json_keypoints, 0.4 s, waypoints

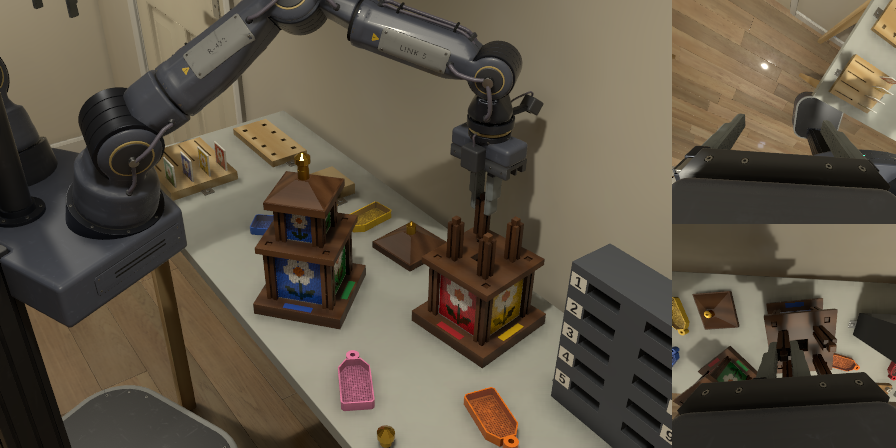R 352 -682 207, 0 0 -100, -25 -97 0, 17. L 401 382 334, 0 0 -100, 0 -100 0, 110. Base. Camera -635 -1119 885, 67 49 -56, 57 -82 -4
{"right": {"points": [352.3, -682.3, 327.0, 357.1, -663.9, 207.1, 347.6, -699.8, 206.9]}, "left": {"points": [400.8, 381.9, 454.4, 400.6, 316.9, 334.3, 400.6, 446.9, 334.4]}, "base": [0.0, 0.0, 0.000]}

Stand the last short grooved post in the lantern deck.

{"right": {"points": [352.4, -682.8, 318.8, 356.1, -668.9, 198.8, 348.8, -695.9, 198.7]}, "left": {"points": [400.8, 381.5, 454.5, 400.7, 316.5, 334.6, 400.6, 446.5, 334.5]}, "base": [0.0, -0.1, -0.001]}
